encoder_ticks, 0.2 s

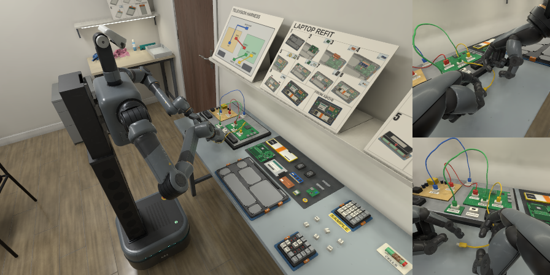R joints 4 57 -38 133 24 -54 79, 466 -112 42, -3 51 -86, 99 -10 -10, 10, tips 17 28 107, 26 65 109, 6 44 75, -13 40 67. L joints 47 60 -84 127 19 -34 89, 428 -24 32, -19 -44 -88, -91 41 0, 0, tips 35 -77 94, 30 -110 121, 6 -40 65, -13 -38 59. Torso joints 631. Base. Camera -11 -1042 877, 33 71 -62, 89 -46 -6
2093,2691,1610,3557,2321,1431,2951,10,17,28,107,26,65,109,6,44,75,-13,40,67,2584,2728,1087,3488,2270,1662,3063,0,35,-77,94,30,-110,121,6,-40,65,-13,-38,59,631,0,0,2048

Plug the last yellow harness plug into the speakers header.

2093,2691,1610,3557,2320,1431,2952,10,17,28,107,25,65,109,6,44,75,-13,40,67,2569,2720,1087,3475,2255,1668,3062,0,35,-78,94,29,-110,121,6,-40,65,-13,-38,59,631,0,0,2048
